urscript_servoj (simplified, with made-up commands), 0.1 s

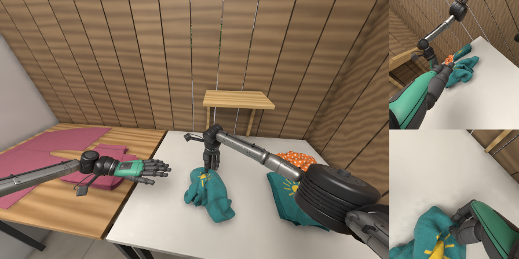R joints 76 6 -79 57 61 -80 51, 557 25 843, -44 0 -90, 90 0 -44, 0, tips 16 45 122, 21 58 126, 4 53 126, -13 48 122, -28 50 109. L joints 48 80 -66 100 149 -50 -95, 423 251 879, 10 -41 -91, -24 88 -42, 30, tips 55 -104 75, 27 -144 97, 4 -153 102, -18 -144 97, -40 -123 85. Torso joints 268. Base. Camera 136 14 1342, 83 13 -54, 15 -99 -1
right: servoj([1.3327, 0.1042, -1.3853, 0.9983, 1.0611, -1.3885, 0.8924])
right: rq_move(255)
right: set_thumb([0.016, 0.045, 0.122])
right: set_index([0.021, 0.058, 0.126])
right: set_middle([0.004, 0.053, 0.126])
right: set_ring([-0.013, 0.048, 0.122])
right: set_little([-0.028, 0.050, 0.109])
left: servoj([0.8427, 1.3991, -1.1603, 1.7455, 2.5928, -0.8690, -1.6526])
left: rq_move(176)
left: set_thumb([0.055, -0.104, 0.075])
left: set_index([0.027, -0.144, 0.097])
left: set_middle([0.004, -0.153, 0.102])
left: set_ring([-0.018, -0.144, 0.097])
left: set_little([-0.040, -0.123, 0.085])
set_torso([0.268])
set_base([0.000, 0.000, 0.0000])

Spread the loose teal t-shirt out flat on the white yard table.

right: servoj([1.3283, 0.0415, -1.3804, 0.8623, 1.0750, -1.3667, 0.8249])
right: set_thumb([0.020, 0.075, 0.105])
right: set_index([0.020, 0.035, 0.115])
right: set_middle([0.005, 0.042, 0.120])
left: servoj([0.8423, 1.3989, -1.1602, 1.7445, 2.5940, -0.8698, -1.6536])
left: rq_move(175)
left: set_index([0.027, -0.143, 0.097])
left: set_ring([-0.018, -0.144, 0.098])
set_base([0.000, 0.000, 0.0001])
